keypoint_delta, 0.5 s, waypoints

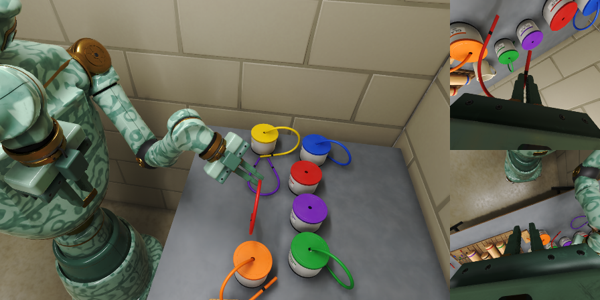R -245 407 284, 3 100 9, 27 -9 96, 18. L 79 559 433, 77 62 -17, 58 -56 59, 6. Camera 805, 0 73 69, 100 0 0

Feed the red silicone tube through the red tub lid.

R500500500 L583502556492512515511490508
